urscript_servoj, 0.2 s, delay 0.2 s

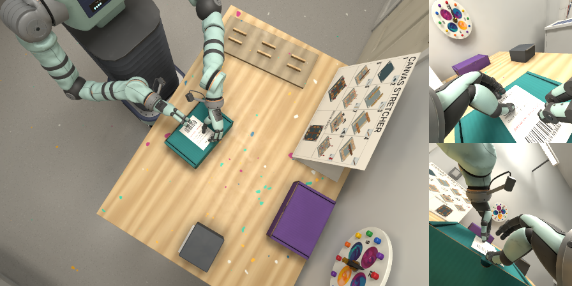R joints 16 14 -24 115 -20 -45 65, 542 -103 951, 77 20 -61, 63 -5 78, 38, tips 13 12 104, 18 61 105, 3 62 105. L joints 65 13 -40 65 57 -58 63, 632 -82 933, 0 -52 -85, -98 17 -10, 23, tips 17 -20 104, 18 -58 105, 4 -54 102. Torso joints 252. Base. Camera 794 -224 1902, -13 14 -98, 72 70 1
servoj([0.2780, 0.2492, -0.4267, 2.0126, -0.3417, -0.7844, 1.1262]) # right
rq_move(136) # right
set_thumb([0.013, 0.012, 0.104]) # right
set_index([0.018, 0.061, 0.105]) # right
set_middle([0.003, 0.062, 0.105]) # right
servoj([1.1401, 0.2316, -0.6980, 1.1272, 0.9935, -1.0127, 1.1066]) # left
rq_move(181) # left
set_thumb([0.017, -0.020, 0.104]) # left
set_index([0.018, -0.058, 0.105]) # left
set_middle([0.004, -0.054, 0.102]) # left
set_torso([0.252])
set_base([0.000, 0.000, 0.0000])

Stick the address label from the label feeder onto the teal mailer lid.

servoj([0.2587, 0.2517, -0.4292, 2.0380, -0.3358, -0.7941, 1.1198]) # right
rq_move(150) # right
set_thumb([0.012, 0.016, 0.104]) # right
set_index([0.018, 0.062, 0.105]) # right
servoj([1.1378, 0.2250, -0.7024, 1.1005, 0.9908, -0.9947, 1.0886]) # left
rq_move(172) # left
set_thumb([0.013, -0.020, 0.104]) # left
set_index([0.018, -0.059, 0.105]) # left
set_middle([0.003, -0.059, 0.105]) # left
set_base([0.000, 0.000, 0.0001])
